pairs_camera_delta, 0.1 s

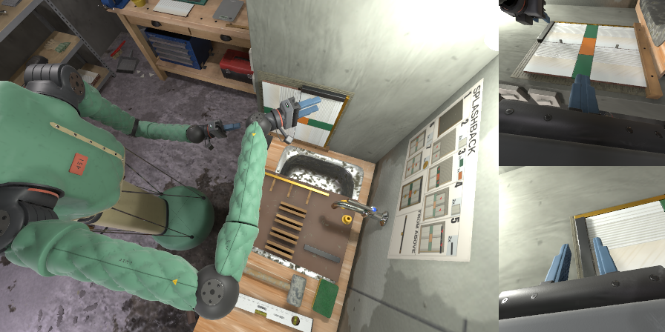R 225 -210 757, 94 -35 3, 11 37 92, 36. L -53 -182 1005, 96 -15 -23, 26 18 95, 0. Base. Camera 1053, -10 -37 -93

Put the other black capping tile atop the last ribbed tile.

R: position x=-9 y=+12 z=-4 rotation rx=+0.1 ry=+0.0 rz=-0.1 | L: position x=+0 y=+1 z=-1 rotation rx=+0.1 ry=+0.0 rz=+0.0 | base forward=+0 left=+0 turn_left=+0.0
